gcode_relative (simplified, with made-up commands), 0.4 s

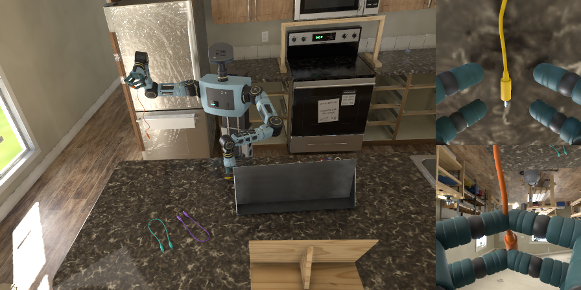R 479 -365 485, 79 22 -58, -26 96 0, 0, tips 19 -4 108, 19 5 108, -19 4 105, -19 -6 105. L 503 230 32, -3 3 -100, 85 53 -1, 36, tips 19 26 110, 19 -26 110, -19 -26 111, -19 26 111. Base. Camera 1768 863 1146, -74 -41 -54, -43 90 -8

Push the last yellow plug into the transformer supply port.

T1 G91 G1 X-0.4 Y0.4 Z0.2 A0.0 B0.0 C0.0 S0.5
T2 G91 G1 X-0.3 Y-0.1 Z-0.6 A0.0 B0.0 C0.0 S36.1
